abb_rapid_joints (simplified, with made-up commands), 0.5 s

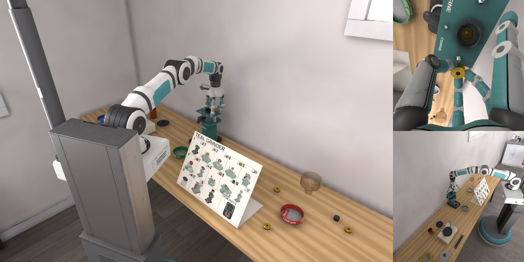R joints 6 71 38 0 70 60, 800 -76 252, 0 0 -100, 41 -91 0, 21, tips 0 -18 145, 97 -31 142, 11 14 146, -11 15 146, -95 -31 143. Torso joints 863. Base. Camera -613 -573 983, 79 35 -51, 39 -92 -4
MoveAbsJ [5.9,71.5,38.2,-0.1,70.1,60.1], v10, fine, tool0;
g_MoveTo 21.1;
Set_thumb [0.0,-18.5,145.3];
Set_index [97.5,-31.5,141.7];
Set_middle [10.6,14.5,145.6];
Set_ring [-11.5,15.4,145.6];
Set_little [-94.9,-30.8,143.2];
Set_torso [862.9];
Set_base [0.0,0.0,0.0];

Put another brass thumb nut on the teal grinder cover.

MoveAbsJ [6.0,71.4,38.5,-0.1,69.9,60.0], v10, fine, tool0;
g_MoveTo 6.3;
Set_thumb [0.0,-6.0,138.6];
Set_index [99.8,-32.2,139.8];
Set_middle [3.8,4.9,139.5];
Set_ring [-5.1,6.9,139.9];
Set_little [-99.4,-32.2,139.4];
Set_base [0.1,0.2,0.0];
